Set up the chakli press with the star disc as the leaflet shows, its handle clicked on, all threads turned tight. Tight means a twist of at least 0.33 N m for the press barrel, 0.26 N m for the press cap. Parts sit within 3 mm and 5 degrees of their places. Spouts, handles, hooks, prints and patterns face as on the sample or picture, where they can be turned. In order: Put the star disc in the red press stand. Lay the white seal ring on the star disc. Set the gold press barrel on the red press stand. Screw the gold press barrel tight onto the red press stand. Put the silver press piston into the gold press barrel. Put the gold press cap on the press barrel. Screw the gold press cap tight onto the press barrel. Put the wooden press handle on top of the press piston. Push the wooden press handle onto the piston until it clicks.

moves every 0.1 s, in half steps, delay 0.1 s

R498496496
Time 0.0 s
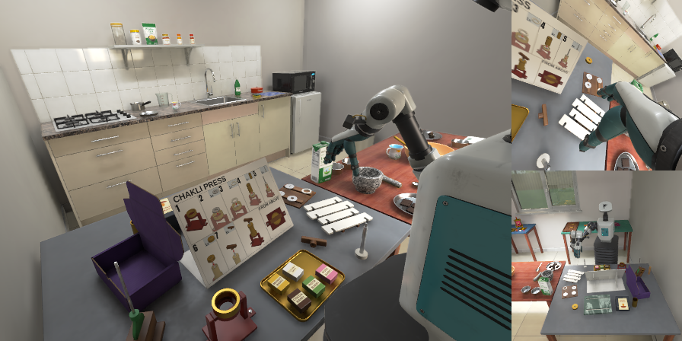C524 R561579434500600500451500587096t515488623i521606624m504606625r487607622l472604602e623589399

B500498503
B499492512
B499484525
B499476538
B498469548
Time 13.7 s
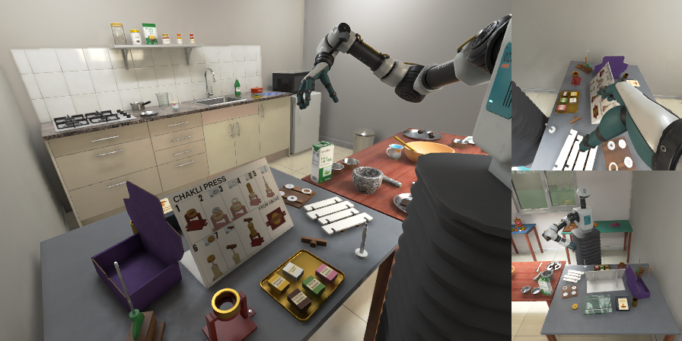C524 R551534467520586453408501462096t515488623i521606624m504606625r487607622l472604602e631525474

hold
hold
hold
R500494494
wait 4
Rr500498500
Ri501500500m501500500r500475500l501490505
Ri502500500m502500500r501445484l504460505
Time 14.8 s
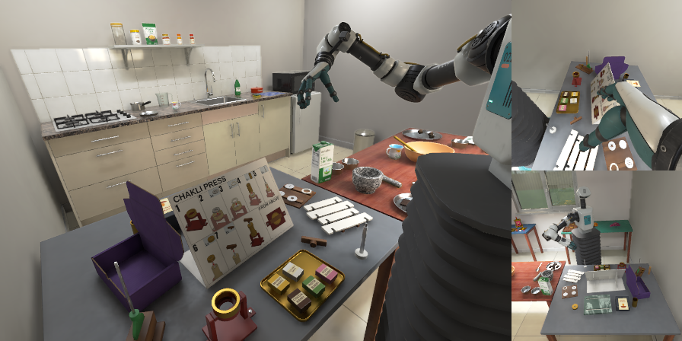C524 R551534467520586453408501462096t515488623i521606624m504606625r487606622l472604602e631524474

Rr502440459l507437484
Ri502500500r502460446l506447458
Rl503474456
Rl501496471
hold
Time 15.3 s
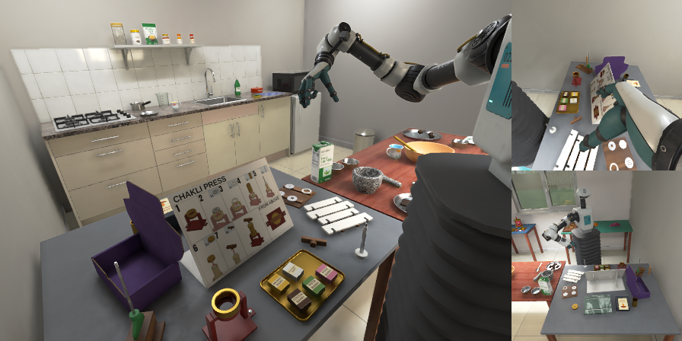C524 R551534467520586453408501462096t515488623i523605624m506606625r489541576l478538579e631524474

R500498498r500500498
R500506498l500500498e502508500
R500522498e502522500
R500540496e504538500
R500552496e504546502
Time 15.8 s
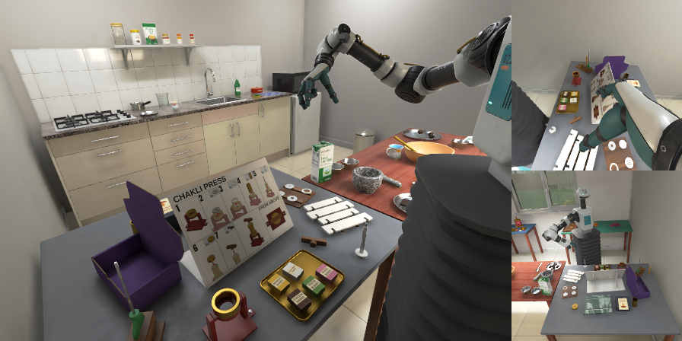C524 R551536467520586453408501462096t515488623i524605624m506606625r490540566l478539560e631526474

R500554498e504548502
R500548498e504546502
R500544498e504542504
R500542496e504540504
R500542496e504540504
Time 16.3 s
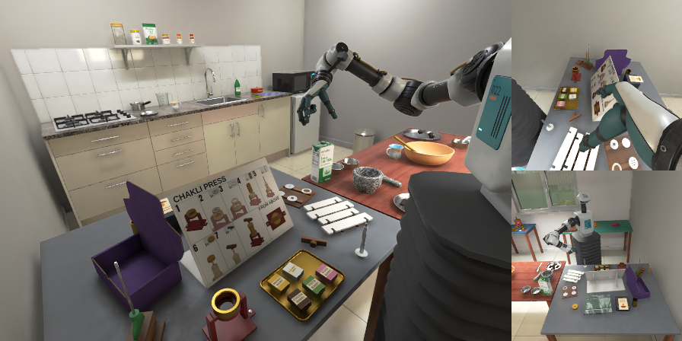C524 R551550467520586453408501462096t515488623i524605624m506606625r490540566l478539560e632538475

R500540496e504538504
R502530498e502534506
R502514498e502520504
hold
hold
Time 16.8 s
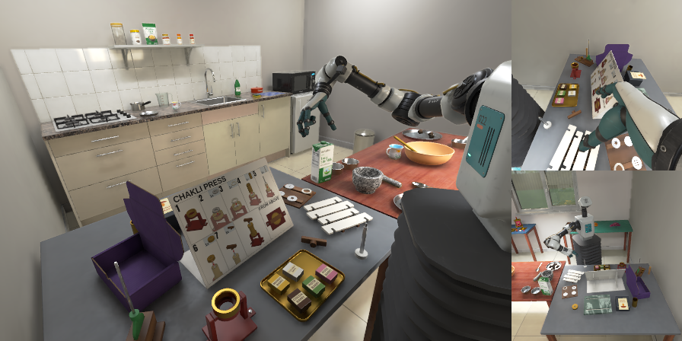C524 R551559467521586453408501462096t515488623i524605624m506606625r490540566l478539560e632547476

hold
hold
hold
R496512502502500502500t500506501i500491501m500493500
R492528508506500502500t500512501i500485501m500488500
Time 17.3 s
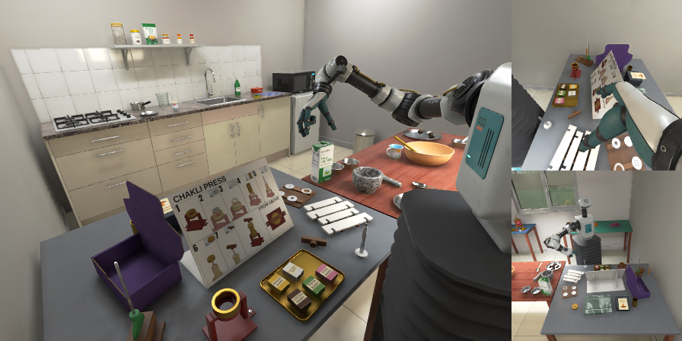C524 R551559467520586453408501462096t515488623i524605624m506606625r490540566l478539560e632546476

R485554517512498505500t500512501i500486501m500488500
R477578525516498507500t500513500i500489500m500488500
R472596532521498509500t500512500i500491500m500488500
R472604536523498509500t500506500i500496500m500489500
R472608536525498511500t500506500i500496500m500495500
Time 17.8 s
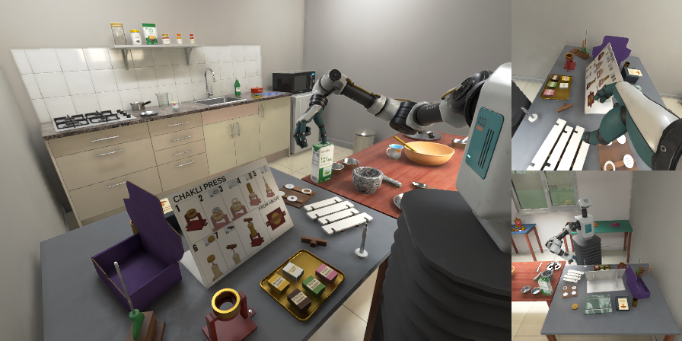C524 R546574473517591462408501461068t515505624i524586626m506589625r490540566l478539560e630555473

R470610536525498511500t500504500i500499500
R470608536525498511500t500514499i499493499m500496499r500500498l501501498
R470608534525498511500t500504500i500498500m500497500r501500500l501500500
R470608536525500513500t500499500i501500500m500499500
R472608536525498513500i500503500l500500501
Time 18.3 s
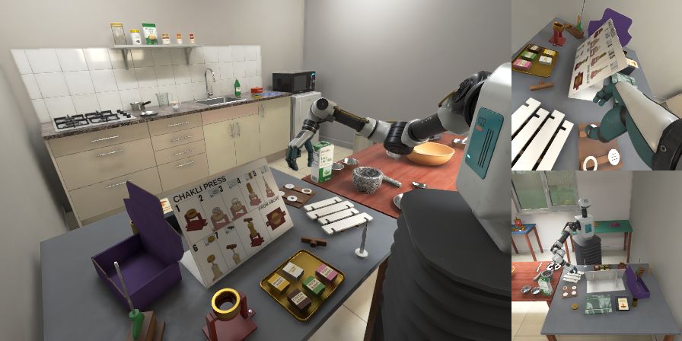C524 R540598482510597479409501459051t515516624i523581625m506582625r490540565l479539559e623571465

R474602534523498511500t500496500r500500501
R476594529521498509500
R481570523516500507500
R487544515512500505500
R494518506
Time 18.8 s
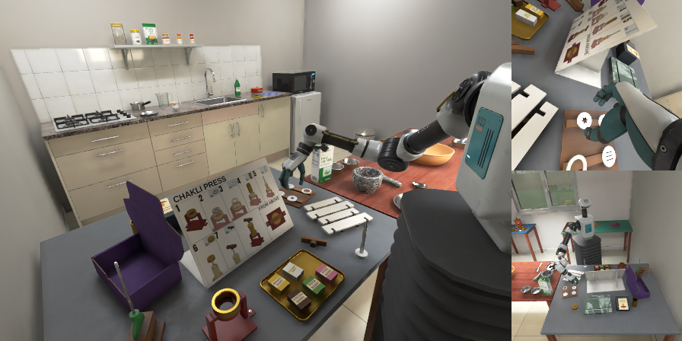C524 R532626491502600497409500458056t515511624i523583625m506582625r490540566l479539560e615581456

hold
hold
hold
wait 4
R502494498
hold
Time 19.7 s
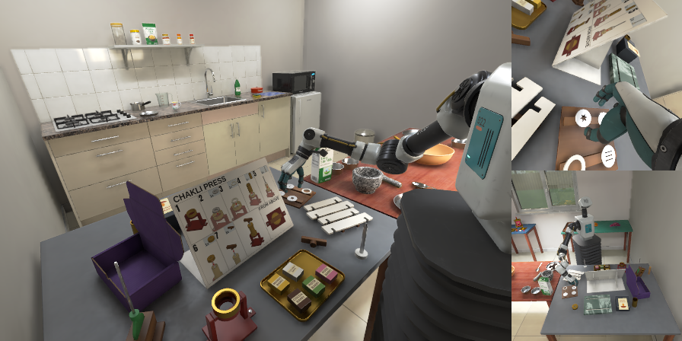C524 R531628493500600500409500458056t515511624i523583625m506582625r490540566l479539560e614582455

hold
hold
R500506498
R500518498
R500532496
R502542498
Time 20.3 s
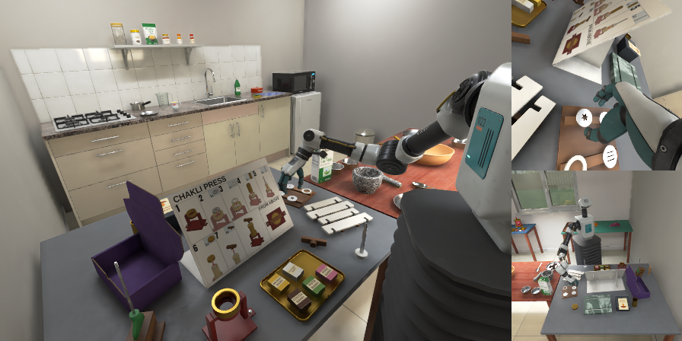C524 R531631493500600500409500458056t515511624i523583625m506582625r490540566l479539560e613582455

R502544498500500502500
R502542496
R502530496
R502520498
hold
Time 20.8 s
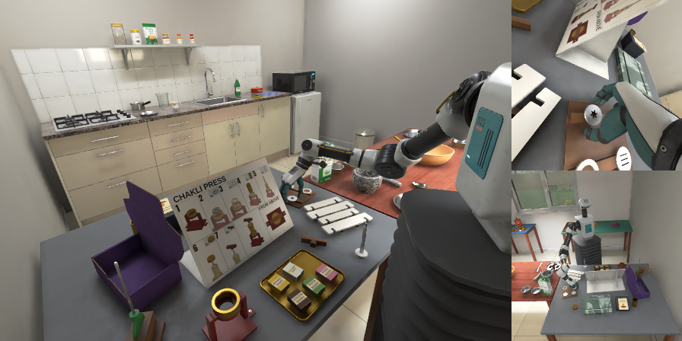C524 R532641493500600500409500458056t515511624i523583625m506582625r490540566l479539560e611585452

R500500498
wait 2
R502494498m501501500
R502492498
R502492498
hold
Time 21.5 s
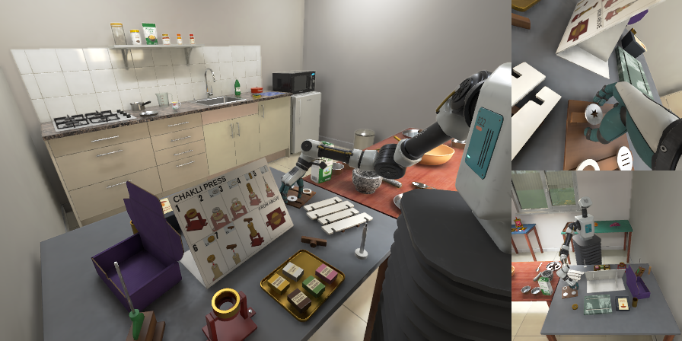C524 R532641493500600500409500458057t515511624i523583625m507583625r490540566l479539560e611585452

hold
Rt500505500i500495500m500495500
hold
Rt500505500i500495500
Rt500504500i500495500m500495500
Rt500504500i500495500m500495500
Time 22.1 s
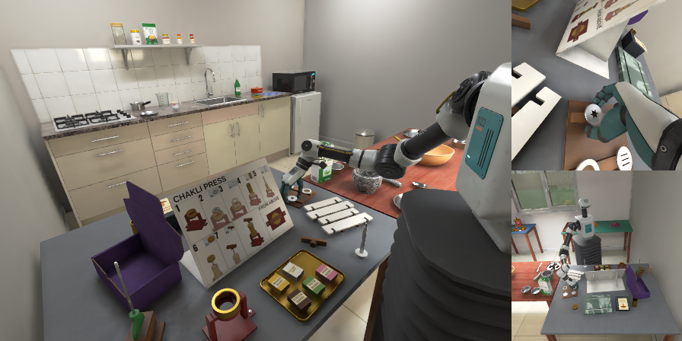C524 R532641493500600500409500458047t515516624i523578625m507578625r490540566l479539560e611585452

Rt500504500m500495500
Rt500504500i500496500m500495500
Rt500499500i500501500m500495500
Rt500503500i500499500m500499500
Rt500508499i500497500m499498499r500500498l500500498
R502492498t501514498i500495499m499497498r500500497l501500497
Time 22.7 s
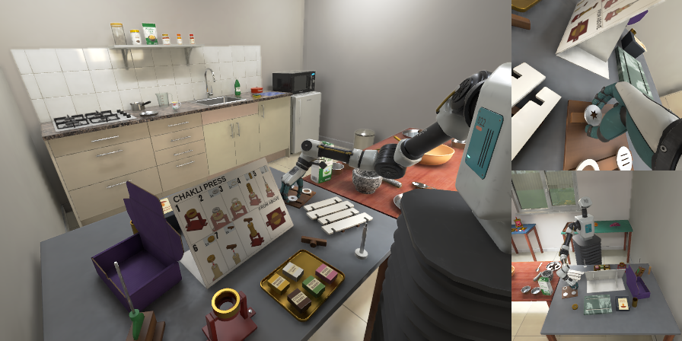C524 R531641493500600500409500458041t515517624i523574625m507573626r490540566l479539560e611585452

R502474498t501512498
R502452494t501512498i499493499m500493498r500500497l501501497
R501432482500504500500t500511498r500500497
R502420464500510500500l500500498
R504422436500516500500m500494499r499500497l500500498
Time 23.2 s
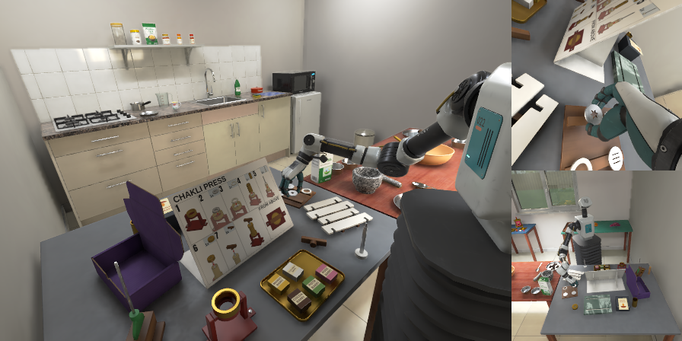C524 R531632491500600500408500460038t515519624i523573625m506572625r491540561l479540556e614584454

R505430414500522500500
R504436400498526500500r500500497l500501498
R504436400498526500500
R504436400498526500500r500501498l500501498
R502438402500526500500
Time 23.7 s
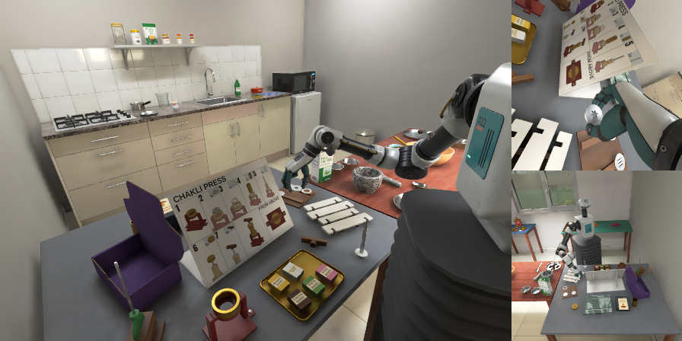C524 R533616470500600500402500478038t515519624i523573625m506572625r490540558l479541553e628586452

R502440402500526500500
R502442404500524500500r500501499l500501499
R502452424498518498500
R501464448498512498500
R500482474500506498500r499501499
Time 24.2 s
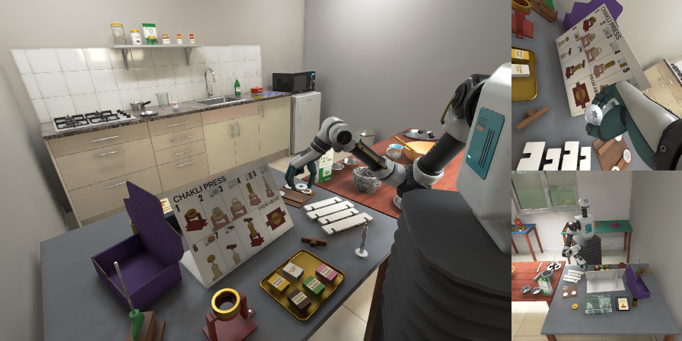C524 R533603449499600500400499497038t515519624i523573625m506572625r490542557l478542551e622598436

hold
R500498498500500500500
hold
hold
R500496496 B499501503
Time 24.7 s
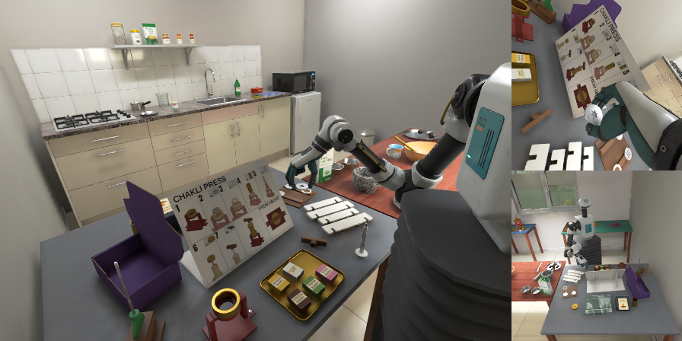C524 R533602447500600500400500499038t515519624i523573625m506572625r489542556l478542551e619600432

B495504513
B490508528
B485511543
B481514556
B477516565
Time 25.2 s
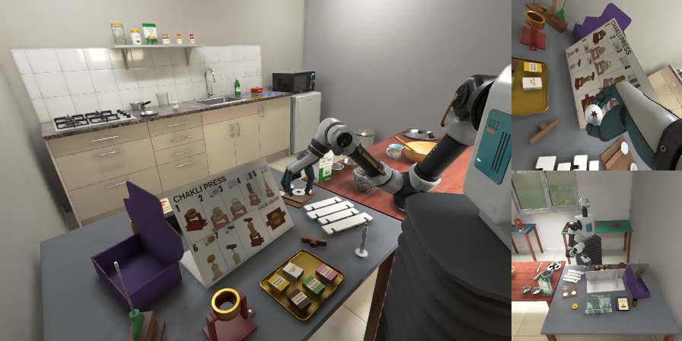C524 R528602434500600500401500490038t515519624i523573625m506572625r489542556l478542551e616600427

B474518572
B473519575
B474519574
B475518571
B478516563
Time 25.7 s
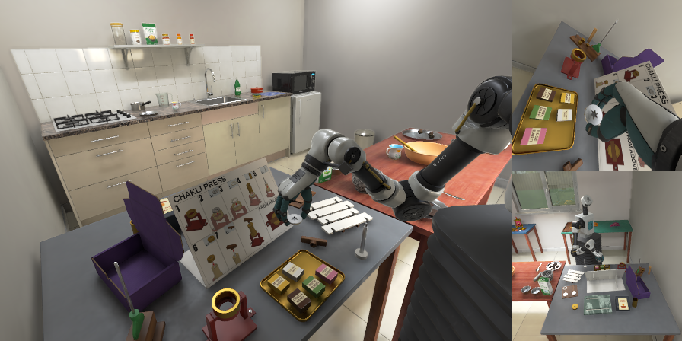C524 R520602396500600500407500464038t515519624i523573625m506572625r489542556l478542551e606600413

B481513553
B485510541
B490507527
B496503512
hold
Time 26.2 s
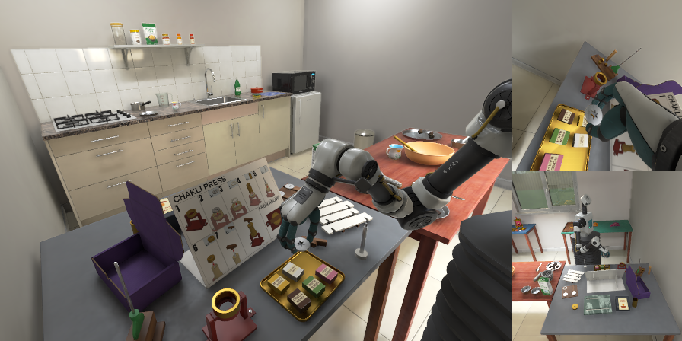C524 R521602373500600500413500450038t515519624i523573625m506572625r489542556l478542551e602600403

hold
hold
hold
hold
hold
